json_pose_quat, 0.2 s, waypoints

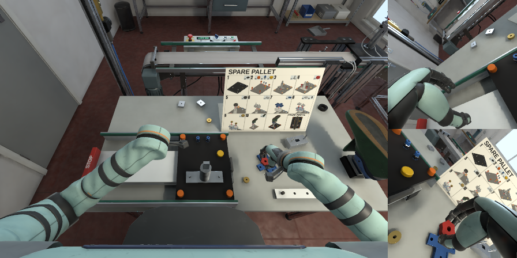R 338 -265 123, 1 -1 -100, 100 9 1, 24, tips 13 20 105, 20 57 105, 5 57 105. L 371 119 190, 0 0 -100, -94 -35 0, 52, tips 12 -7 104, 17 -72 105, 3 -72 105. Base. Head 0 54. Camera 74 -1 717, 57 0 -82, 0 -100 0
{"right": {"position": [0.338, -0.265, 0.123], "rotation": [0.005, 0.675, 0.738, 0.000], "gripper": 0.024, "thumb": [0.013, 0.020, 0.105], "index": [0.020, 0.057, 0.105], "middle": [0.005, 0.057, 0.105]}, "left": {"position": [0.371, 0.119, 0.190], "rotation": [0.001, -0.820, 0.572, 0.002], "gripper": 0.052, "thumb": [0.012, -0.007, 0.104], "index": [0.017, -0.072, 0.105], "middle": [0.003, -0.072, 0.105]}, "base": [0.000, 0.000, 0.000], "head": [0.001, 0.948]}

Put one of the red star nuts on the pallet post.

{"right": {"position": [0.326, -0.220, 0.125], "rotation": [0.001, 0.584, 0.812, 0.005], "gripper": 0.010, "thumb": [0.014, 0.033, 0.101], "index": [0.019, 0.051, 0.103], "middle": [0.005, 0.051, 0.103]}}
